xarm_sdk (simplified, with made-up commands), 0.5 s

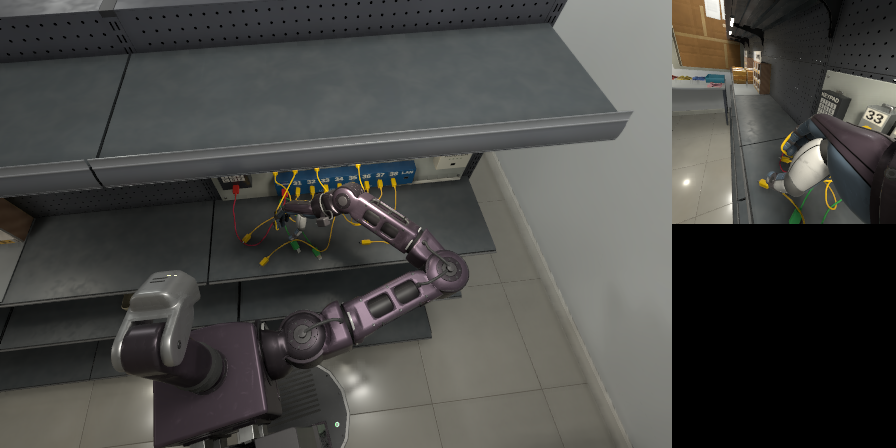R 383 -186 1253, -26 53 -80, 77 61 16, 35, tips 13 19 104, 13 67 106, 1 65 106, -11 60 102, -23 61 92. Base. Camera -48 -201 2001, 48 -13 -87, -28 -96 -1
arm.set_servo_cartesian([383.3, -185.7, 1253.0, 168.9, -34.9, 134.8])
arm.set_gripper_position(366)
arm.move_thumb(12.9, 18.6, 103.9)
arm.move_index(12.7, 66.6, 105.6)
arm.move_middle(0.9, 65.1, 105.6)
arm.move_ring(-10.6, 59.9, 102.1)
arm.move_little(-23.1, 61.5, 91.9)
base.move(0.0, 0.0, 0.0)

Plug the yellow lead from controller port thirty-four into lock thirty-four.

arm.set_servo_cartesian([380.5, -183.9, 1252.7, 167.8, -34.2, 139.2])
arm.set_gripper_position(108)
arm.move_thumb(13.1, 18.6, 104.0)
arm.move_index(19.5, 39.2, 98.7)
arm.move_middle(6.3, 44.0, 99.5)
arm.move_ring(-10.6, 59.9, 102.0)
arm.move_little(-23.2, 61.6, 91.9)
base.move(-0.3, 0.1, 0.0)
